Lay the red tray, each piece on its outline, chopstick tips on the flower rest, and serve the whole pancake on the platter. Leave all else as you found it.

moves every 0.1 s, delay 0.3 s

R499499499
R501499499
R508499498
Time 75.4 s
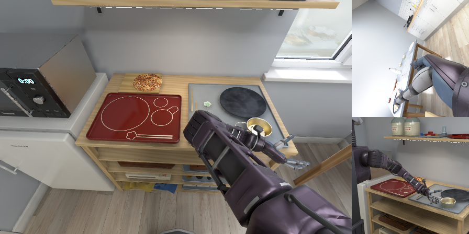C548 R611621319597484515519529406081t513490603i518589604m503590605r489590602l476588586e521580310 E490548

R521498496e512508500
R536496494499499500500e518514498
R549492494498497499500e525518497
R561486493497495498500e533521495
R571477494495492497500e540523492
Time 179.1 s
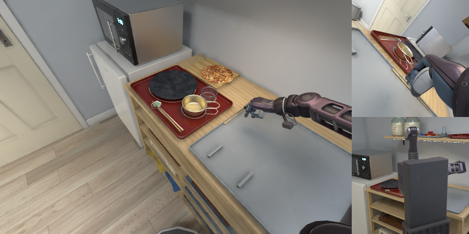C548 R577619359478595520428470562000t517537567i514540605m505537562r492533556l481533551e610560276 E490548

R505503519500513500500
R503502514500509500500
R501501507500505499500
hold
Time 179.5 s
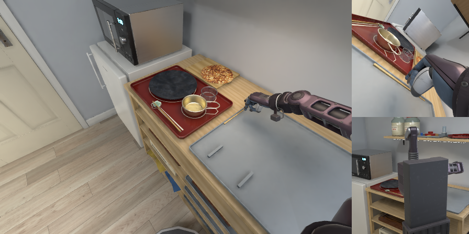C548 R581621371483596524445470578000t517537567i514540605m505537562r492533556l481533551e607562281 E490548

hold
R499499498500500500500
hold
hold
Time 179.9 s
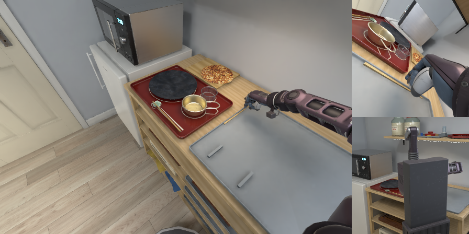C548 R582622373485596525450471582000t517537567i514540605m505537562r492533556l481533551e606562283 E490548

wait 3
Rt500500502i500502501
Rt499498515i498514503
Rt498484532i498532503l501500500
Rt496464534i498542499
Rt496455522i500537496
Rt498466507
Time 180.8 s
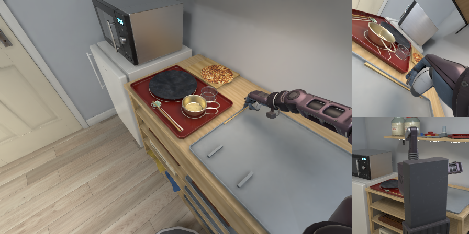C548 R582622373485596525450471582000t517537575i514547606m505537562r492533556l481533551e606562283 E490548

hold
Rt500493498
hold
hold
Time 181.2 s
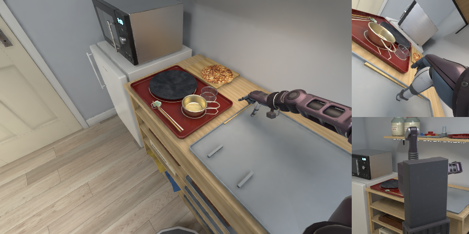C548 R582622373485596525450471582054t513494604i513584605m505537562r492533556l482533551e606562283 E490548

hold
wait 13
R497499501497500499500t500507501i500493499
R495500503494500497500t500513497i500487491
R493500506491500494500t500517490
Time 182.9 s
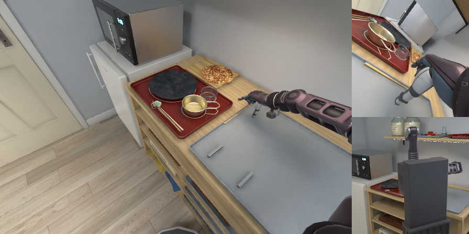C548 R582622373485596525450471582060t513489603i513586605m505537562r492533555l482533551e606562283 E490548

R492501507489500493500t500514487i500490487
R493501507489500493500t500511490i500491493e484488523
R494501507490500493500t501511495i501490496e484491520
R495499506492500494500t501511498i501490499e486495516
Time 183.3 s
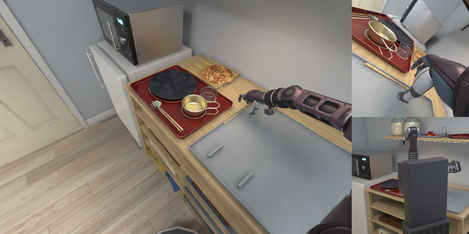C548 R580622374489598518449479583041t513502601i513573599m505537562r492533555l482533551e604560287 E490548

R495500503493500495500t501510500e489499511
Rt500505498i501495498m500500499r500500499l501500499e494498506
Rt500498500i501496500m500499500r500501500
Rt500503500i500498500
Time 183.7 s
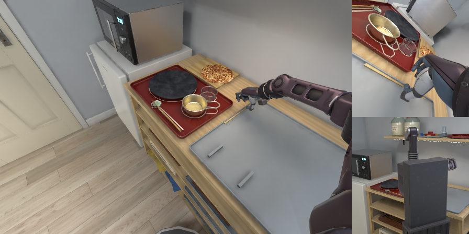C548 R579622377498600503448496585021t514516591i514562592m505537562r492533555l482533551e598556295 E490548

Rt500506498i502489496m500500499r500500499l500500499
Rt500501500i500498500m500500501r500500501l500500501
Rt501502500m500500501
Rt501507498i501494499m500500499r500500499l500500499
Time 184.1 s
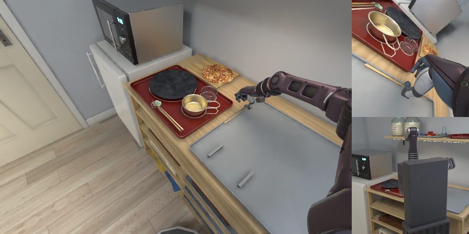C548 R578622377500600500448500585015t514519591i515557591m505536562r492534555l483533550e596556296 E490548

R499505499t500501500i500498500m500501500r499500500l500500499
R499514499t500508497i501492497m500500498r500500498l500500498
R499523499t500497501i499505502m500500501r500500501l500500501
R499529499
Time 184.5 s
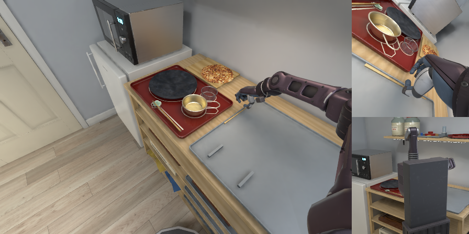C548 R578622377500600500448500585007t515524590i515553591m505536562r492534556l482533550e596556296 E490548

R499528499t500496502
R499523499
R500515499
R499507499
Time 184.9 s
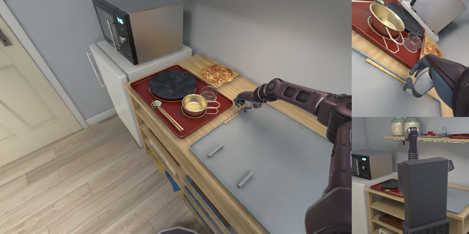C548 R578633377500600500448500585006t515526590i515553591m505536562r492534555l482533550e593563298 E490548

hold
hold
Rt500499501
Rt500504501i500495500
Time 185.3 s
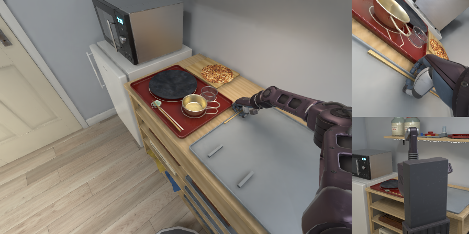C548 R578638377500600500448500585007t514525590i515554592m505536562r492534556l482533550e592566299 E490548

hold
hold
Ri500497500
Ri500500499
Rt500502500
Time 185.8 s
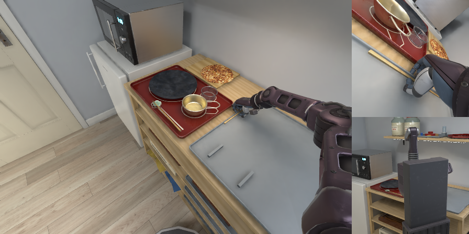C548 R578638378500600500448500585003t514528590i515550592m505536562r492534556l482533550e592566299 E490548

Rt501499500i501497499r500500499
Rt501501499i501494498m500500498r500500498l500500498
Rm500500497
Rt500502499r500500497l501500498
Rm500500497l501500498
Rm500500497r500500498
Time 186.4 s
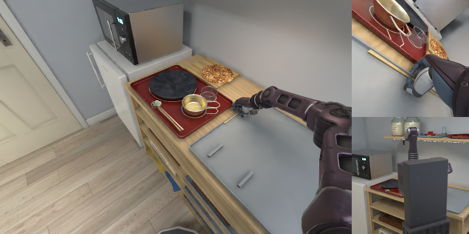C548 R578638378500600500448500585001t515529589i515549592m505536561r492534555l482533549e592566299 E490548

Rr500500498l500500498
hold
R500495499t501505498i501494497m500500498r500500498l500500498
R500488499t501507497i502492496m500500497r500500498
R499479499r500500498l500501498e506485498
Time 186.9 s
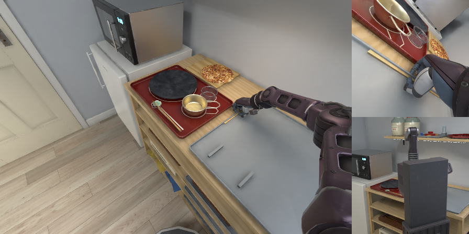C548 R578638377500600500448500585001t514529589i515549591m505537557r492534551l482533547e592566299 E490548

R499472499t501508497i501491496m500501498r500501498e507481497
R499470498i500494498e508482495
R499472499m500501499l500501499e506485497
R499476499t500501503i500499502m500499509r500499507l500499506
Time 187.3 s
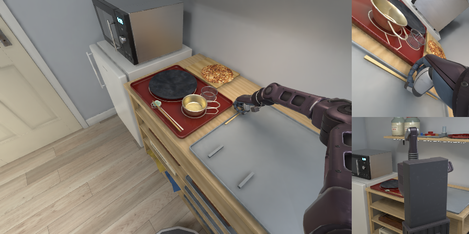C548 R578633377500600500448500585000t515533587i517543589m505537554r492534549l482534545e593563298 E490548

R499486499
Rt500502502
Rt500500499i500498499
R499499499t500502499m500501500r499501500l500500499
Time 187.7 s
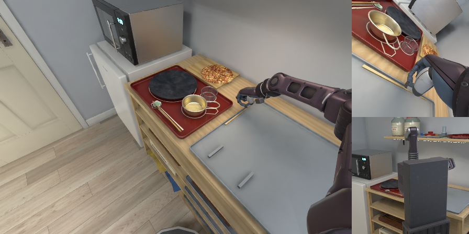C548 R578623377500600500448500585000t515534589i516543591m505536557r492533551l482533546e596556297 E490548

Rt504503500i499503502m500500502l500500499
Rt523514499i498526510m499503518r500500510l500500501
Rt535526492i499555504m497533542r498513535l499503521
Rt534536482i506567490m495578531r494552545l492528538
Rt517540473i506550484m499585509r494582522l485559529
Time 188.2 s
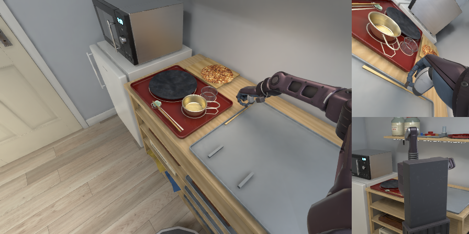C548 R578622377500600500448500585000t515534590i516544592m505536562r491534555l482533549e596556296 E490548

Rt499533475i508527483r496576494l485568502
Rt493520483i504506495r500536487l490541491
Rt495506496i500493506r500509494
Rt498492506i494471519m500475512r500488508l501499500
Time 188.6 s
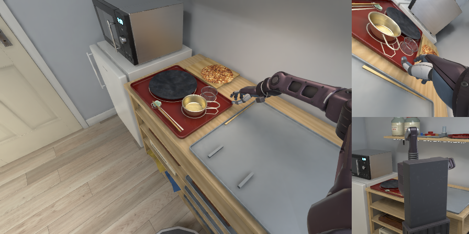C548 R578622377500600500448500585026t555567577i518610591m501601604r486577603l478556587e596556296 E490548

Rt494479512i492445522m500432507r502450511l503474510
Rt484467510i494438514m501418480r505423486l510443499
Rt474461500i499448502m502439462r506434460l513440476
Rt476469496i501472497r504466457l508460466
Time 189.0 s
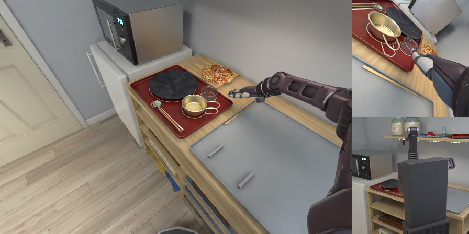C548 R578622377500600500448500585017t549585564i520609593m503620594r486613590l468597578e596556296 E490548

Rt486482495i501488497m501495486r501493475
Rt493492499m501498494l503499491
Rt498498499i500496499m500500495r500500497l501500495
R500501498502500501500t498498499i500499500
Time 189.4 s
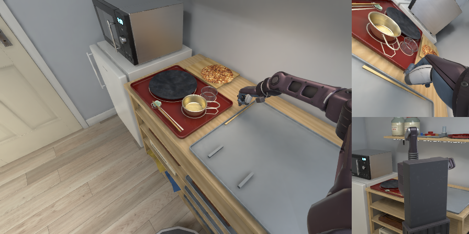C548 R578622377500600500448500585000t523542570i514544606m505537568r492534560l480532558e596556296 E490548

R501504497505500503500
R502507494508499505500
R502508494511499507500
R503509493512499507500
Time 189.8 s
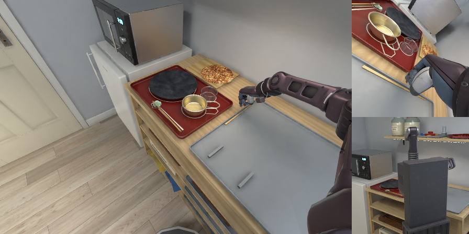C548 R578623377500600501448499585000t519538569i514540605m505536563r492534556l481532551e596556296 E490548

R503510494511499507500
R502511495509499506500
R501512496507500504500
R500514498504500502500
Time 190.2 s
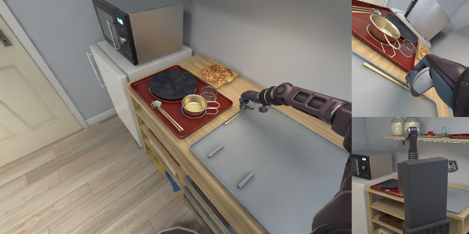C548 R579626376491599514448483583000t518537568i515540605m505537562r492534555l481532550e601561290 E490548

R499514499502500501500
R500510498e498513497
R502504495e501509494
R504501493
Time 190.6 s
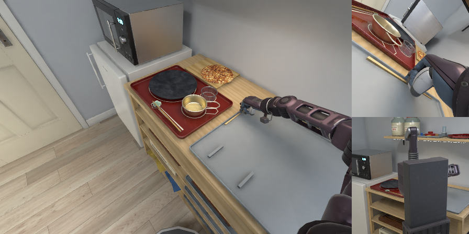C548 R580631375485596524448471581000t518537568i515540605m505537562r492534555l481532550e602568287 E490548

R504500493
R502497495
R500494498i500498499
R497492502
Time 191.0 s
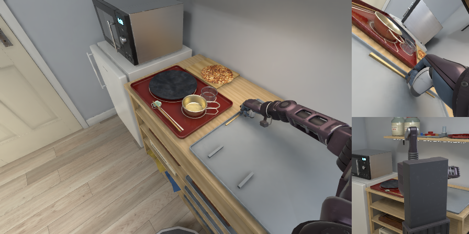C548 R581634374484595525449470581000t518537568i514542605m505537562r492534555l481532550e602572285 E490548

R494493504
R494495504
R497498502i500499500
hold
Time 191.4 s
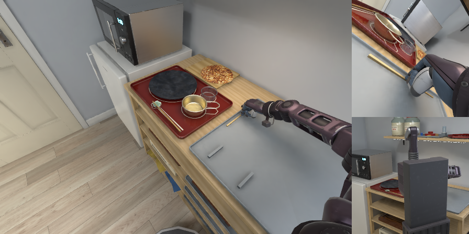C548 R581632373484596525449471581000t518537568i515539604m505537562r492534555l481532550e603571284 E490548

Ri500499500
Ri500501500
R499500500
R498503501
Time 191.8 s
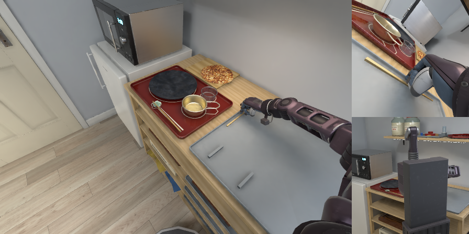C548 R580632374484596525449471581000t518537568i515539604m505537562r492534555l481532550e603570285 E490548

R497507501
R498508500i500501500
R500507498
R504503494
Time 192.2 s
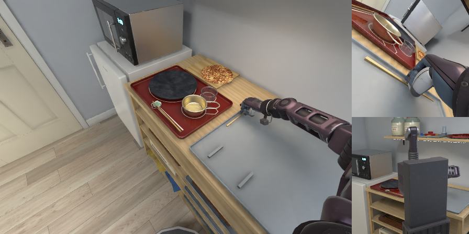C548 R580633375484596525449471581000t518537568i515538604m505537562r492534555l481532550e602571285 E490548

R507502489i500501500
R509502487
R509502487
R508502488
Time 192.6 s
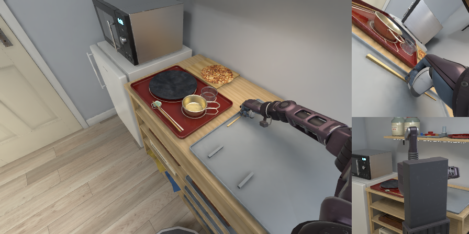C548 R581635373484596525449470581000t518537568i515538604m505537562r492534555l481532550e603573284 E490548

R506499490i499501500
R503492495
R501485498
R500478497i499503501
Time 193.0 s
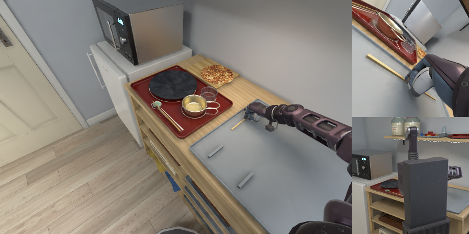C548 R585635369484595525449470581000t518537568i515538604m505537562r492534555l481532550e605572281 E490548

R501478495
R502480495i500501500
R501486497i500501500
R500493498
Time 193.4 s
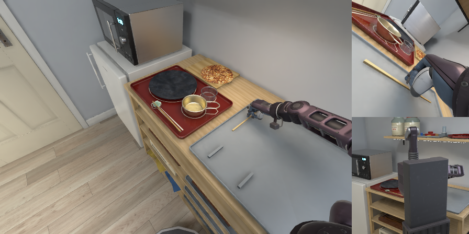C548 R585628368484596525449471581000t518537568i515538604m505537562r492534555l481532550e607568279 E490548

hold
Ri500501500
hold
hold
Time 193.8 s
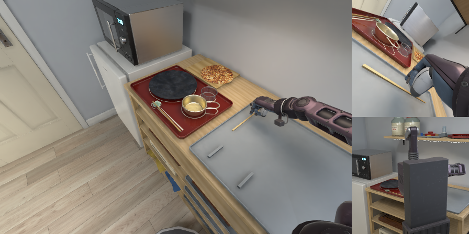C548 R586624367484596525449471581000t518537568i515538604m505537562r492534555l481532550e609565277 E490548

Rt500501503i499507502
Rt499497520i498518504
Rt496479535i497536504
Rt495458533i497544500l501500500
Rt496456518i500534498
Rt498473503
Rt500487497i501509497
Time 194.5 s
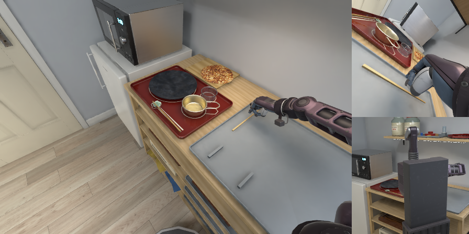C548 R586624367484596525449471581000t517534586i513551607m505537562r492534555l481532550e609565277 E490548

Rt500494498
hold
hold
hold
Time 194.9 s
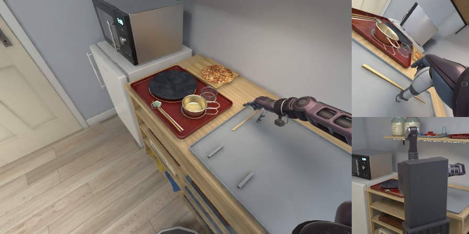C548 R586624367484596525449471581055t513493604i513585605m505537562r492534555l482532550e609565277 E490548

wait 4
R498501500498500499500t500506501i500496500
R498502501497500498500t500512498i499489492
R498503501496500497500t500516492i500489490
R499503501496500497500t500515487i500492488
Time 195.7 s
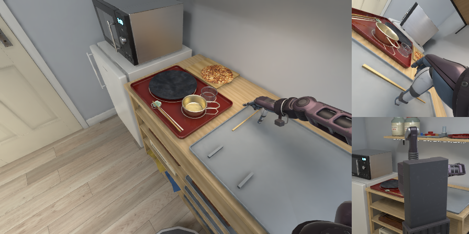C548 R586624367484596525449471581059t513489603i513586605m505537562r492534555l482532550e609565277 E490548

R498503501496500498500t500511489i501492490
R498503501496501498500t500511494i501490495
R498504500496500497500t501511498i501490497
R498503501497500497500t501513499i501490499
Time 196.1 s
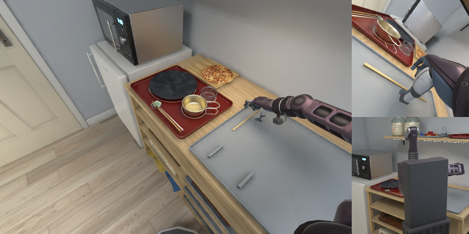C548 R586625367488597520448477582037t513505597i513572597m505537562r492534555l482532550e608564279 E490548

R498503501497500497500i500495500
R498503501496500497500i500495500
R498504500496500498500t500499500i500499500
R498503500496501498500t500495500i501495499m500500499r500500499l500501499
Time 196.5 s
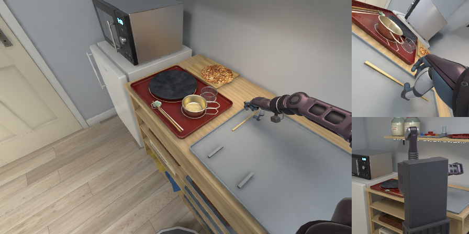C548 R586627367491599515447483583018t514518591i514561592m505537562r492534555l482532550e607564281 E490548

R498503501496501497500t500499500i500497500m501500500r500500501l500501500
R498503501496500497500t500500499i500499500m500500501r500500501
R498503501497500498500t500504499i500497499m500500499r500500499l501500500
R499503500497500498500t500503500i500499500m500500501r499500500
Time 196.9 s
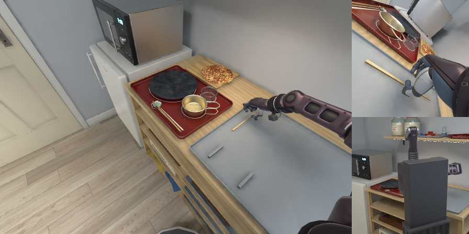C548 R585629368494599509447489584012t514522591i514557591m505536562r492534555l482532550e605564283 E490548

R498504500496500497500t500502500i500497499m500500499r500500499
R498503500496500497500t500501501i500501501m500500501r500500501
hold
R499500500
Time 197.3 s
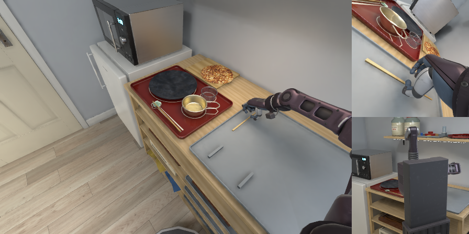C548 R585630368497600504447495585009t514523590i515554591m505536562r492534555l482533550e604565286 E490548

hold
hold
hold
R499507499
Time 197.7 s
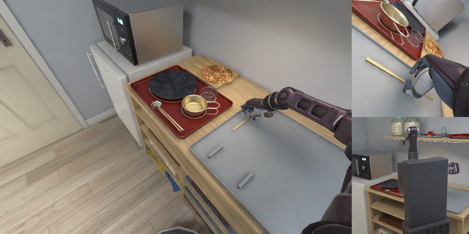C548 R585631368500600500447500585008t514525591i515554592m505536562r492534556l483533550e602565287 E490548

R499515499
R499518499
R499515499
R499509499
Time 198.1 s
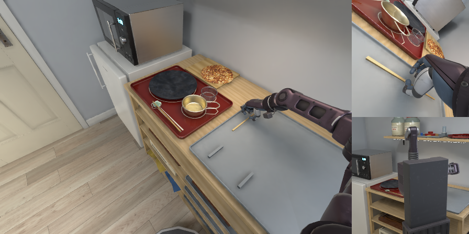C548 R585634368500600500447500585008t514525591i515554592m505536562r492534556l483533550e602565288 E490548

hold
hold
Rt500504500i500495500
hold
